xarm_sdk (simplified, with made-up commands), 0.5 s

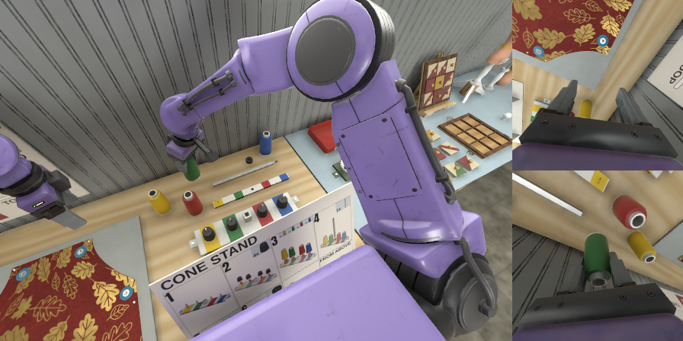R 557 -8 141, 20 17 -97, -64 77 0, 43. L 500 278 172, 0 0 -100, 97 25 0, 72. Base. Head -25 54. Camera 117 -31 636, 53 -25 -81, -42 -91 0
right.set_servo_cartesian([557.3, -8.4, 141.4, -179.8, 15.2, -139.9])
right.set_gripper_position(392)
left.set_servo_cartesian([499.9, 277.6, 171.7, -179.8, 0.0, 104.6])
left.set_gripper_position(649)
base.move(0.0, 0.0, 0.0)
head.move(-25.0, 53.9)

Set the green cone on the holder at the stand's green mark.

right.set_servo_cartesian([465.1, -35.4, 174.6, -180.0, 14.8, -115.5])
right.set_gripper_position(302)
left.set_servo_cartesian([500.0, 277.4, 171.8, -179.8, -0.1, 104.6])
